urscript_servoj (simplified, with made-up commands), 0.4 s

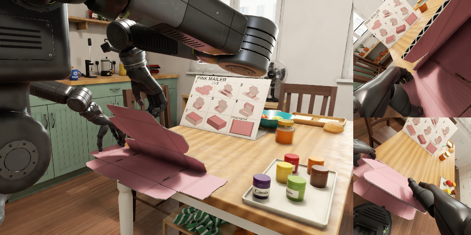R joints 69 28 -84 129 54 -103 101, 305 -50 197, -30 3 -95, 95 -10 -30, 0, tips 64 96 80, 23 81 105, 5 84 111, -13 77 106, -31 68 91. L joints 36 53 -72 104 20 -47 57, 428 220 17, 1 0 -100, -98 22 -1, 76, tips 14 -1 124, 21 -92 125, 5 -92 125, -12 -93 122, -27 -92 108. Torso joints 352. Base. Camera -186 -553 353, 78 58 -22, 60 -80 1
right: servoj([1.2087, 0.4922, -1.4695, 2.2575, 0.9346, -1.7916, 1.7662])
right: rq_move(255)
right: set_thumb([0.064, 0.096, 0.080])
right: set_index([0.023, 0.081, 0.105])
right: set_middle([0.005, 0.084, 0.111])
right: set_ring([-0.013, 0.077, 0.106])
right: set_little([-0.031, 0.068, 0.091])
left: servoj([0.6334, 0.9242, -1.2620, 1.8238, 0.3447, -0.8168, 0.9977])
left: rq_move(53)
left: set_thumb([0.014, -0.001, 0.124])
left: set_index([0.021, -0.092, 0.125])
left: set_middle([0.005, -0.092, 0.125])
left: set_ring([-0.012, -0.093, 0.122])
left: set_little([-0.027, -0.092, 0.108])
set_torso([0.352])
set_base([0.000, 0.000, 0.0000])

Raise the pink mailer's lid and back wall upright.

right: servoj([1.0660, 0.4909, -1.5725, 2.2796, 0.8507, -1.7412, 1.8467])
right: set_thumb([0.065, 0.096, 0.079])
right: set_middle([0.004, 0.085, 0.112])
right: set_ring([-0.014, 0.078, 0.106])
left: servoj([0.6250, 0.9206, -1.2659, 1.8128, 0.3403, -0.8096, 1.0013])
left: rq_move(60)
left: set_thumb([0.015, -0.003, 0.124])
left: set_middle([0.004, -0.092, 0.126])
left: set_little([-0.027, -0.094, 0.107])
set_torso([0.351])
